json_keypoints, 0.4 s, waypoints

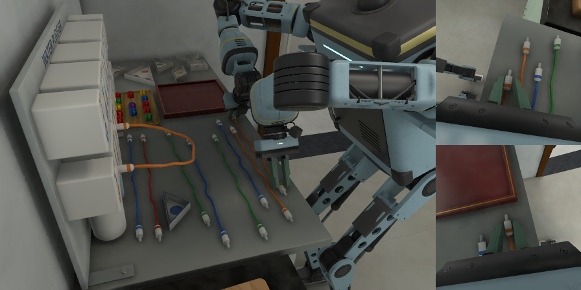R 330 -322 821, 1 -55 -84, -100 -1 -1, 21. L 324 81 824, 0 55 -84, 100 2 1, 21. Base. Camera 685 698 1409, -23 -80 -56, -96 27 1
{"right": {"points": [328.5, -256.1, 921.8, 350.5, -321.6, 821.6, 309.4, -322.1, 821.4]}, "left": {"points": [324.1, 14.7, 924.1, 344.6, 81.1, 824.1, 303.5, 80.2, 823.6]}, "base": [0.0, 0.0, 0.000]}

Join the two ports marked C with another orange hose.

{"right": {"points": [328.7, -256.1, 915.2, 350.9, -321.7, 815.0, 309.8, -322.3, 814.7]}, "left": {"points": [324.1, 15.3, 916.8, 344.6, 81.5, 816.7, 303.6, 80.6, 816.1]}, "base": [-0.1, 0.0, 0.000]}
